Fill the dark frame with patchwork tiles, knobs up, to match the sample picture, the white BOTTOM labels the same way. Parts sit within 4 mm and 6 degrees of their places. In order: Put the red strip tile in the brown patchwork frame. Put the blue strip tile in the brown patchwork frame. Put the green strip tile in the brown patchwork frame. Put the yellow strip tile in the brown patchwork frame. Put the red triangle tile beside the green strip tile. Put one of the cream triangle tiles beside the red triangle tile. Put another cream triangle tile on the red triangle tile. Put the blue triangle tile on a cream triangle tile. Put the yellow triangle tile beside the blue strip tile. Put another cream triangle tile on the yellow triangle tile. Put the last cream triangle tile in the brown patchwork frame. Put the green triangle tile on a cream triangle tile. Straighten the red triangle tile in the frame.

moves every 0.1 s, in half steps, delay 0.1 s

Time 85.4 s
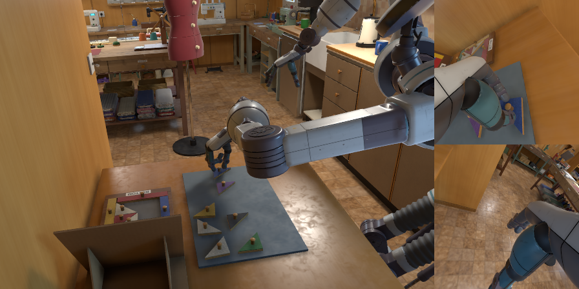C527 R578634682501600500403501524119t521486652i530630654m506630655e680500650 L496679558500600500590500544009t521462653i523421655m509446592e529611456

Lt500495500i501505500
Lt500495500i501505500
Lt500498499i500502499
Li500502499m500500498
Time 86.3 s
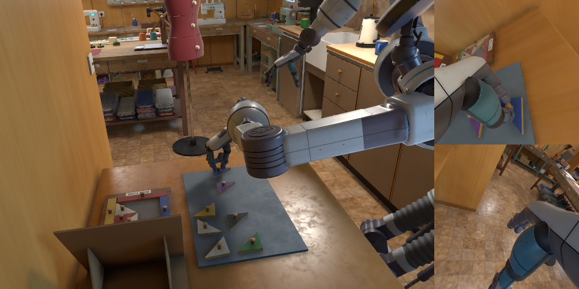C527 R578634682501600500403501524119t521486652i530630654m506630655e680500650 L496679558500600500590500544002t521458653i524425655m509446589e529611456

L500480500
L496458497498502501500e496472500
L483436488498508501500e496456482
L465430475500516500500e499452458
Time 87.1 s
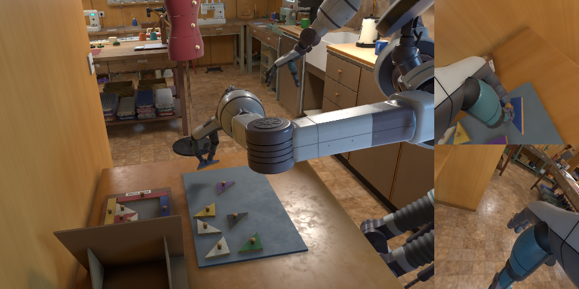C527 R579634682500600500403500524119t521486652i530630654m506630655e680500650 L481663548500600499599500517002t521458653i524425655m509446589e530600443

L393500424503560501500e530492407
L393500424503560501500e530498420
L393500424504560500500e525500438
L393500424505558502500e520494454
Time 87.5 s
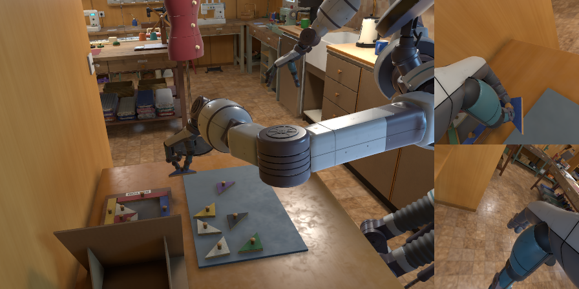C527 R579634682500600500403500524119t521486652i530630654m506630655e680500650 L459663532501600498597498474002t521458653i524425655m509446589e535598425

L400502429505554502500e512494474
L410500436504550503500e504504491
L417502441503546501500e499520507
L418504443503544501500e492528524
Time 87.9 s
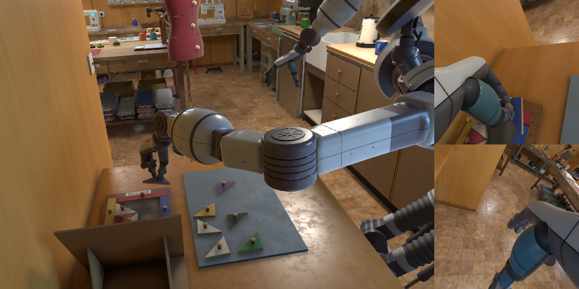C527 R578634682500600500403501524119t521486652i530630654m506630655e680500650 L439663518500600499580499440002t521458653i524425655m509446589e538597420

L419506445503544501500e484530544
L426520450501538502500
L436538456501532502500
L458550470501520502500
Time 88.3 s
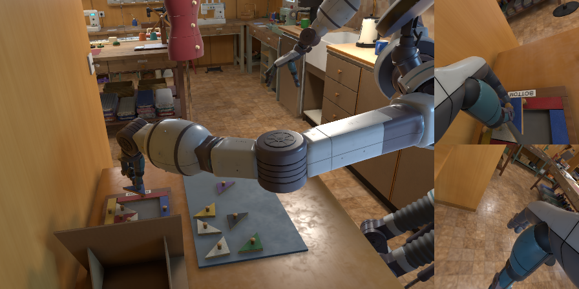C527 R578634682501600500403501524119t521486652i530630654m506630655e680500650 L422667506501600500558500418002t521458653i524425655m509446589e534605432

L479546484
L493530495
L499512498498500501500
hold
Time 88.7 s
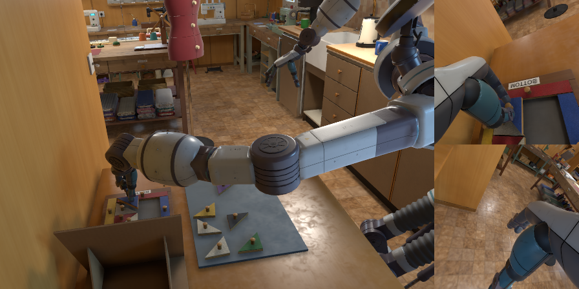C527 R578634682501600500403501524119t521486652i530630654m506630655e680500650 L419674504500600500555500416002t521458653i524425655m509446589e533609436

hold
hold
L501502502498500501500
L501506502497498504500
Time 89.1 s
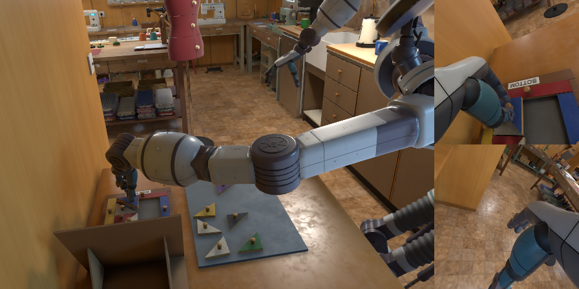C527 R578634682501600500403501524119t521486652i530630654m506630655e680500650 L419674504500600500555500416002t521458653i524425655m509446589e533609436

L501508502
L501512502
L499512503
L498512501
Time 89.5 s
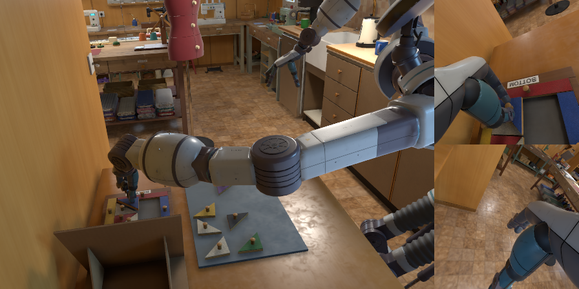C527 R579634682501600500403501524119t521486652i530630654m506630655e680500650 L420676504499600499555500417002t521458653i524425655m509446589e533610435

L496508500
L495508498
L493508499
L496508500
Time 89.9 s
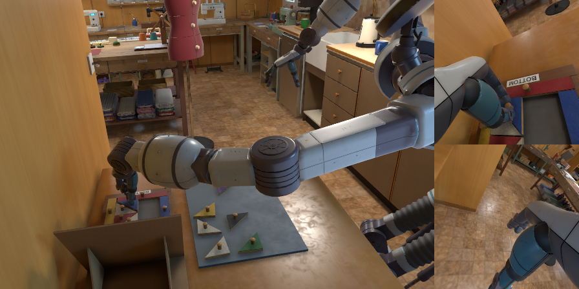C527 R578634682501600500403501524119t521486652i530630654m506630655e680500650 L419678504499600499555500417002t521458653i524425655m509446589e533611437

L497508499
L500508500
L500506500
L500500500
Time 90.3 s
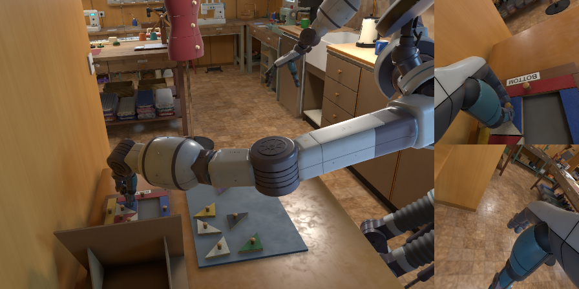C527 R578634682501600500403501524119t521486652i530630654m506630655e680500650 L418679504499600499555500417002t521458653i524425655m509446589e533612438

hold
hold
hold
hold
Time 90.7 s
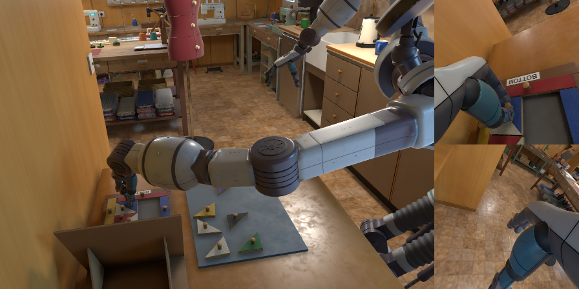C527 R578634682501600500403501524119t521486652i530630654m506630655e680500650 L418679504499600499555500417002t521458653i524425655m509446589e533612438

hold
Lt501498500m500500499
Lt500499500i500501500
L500498500t500500499i500499500m500500501
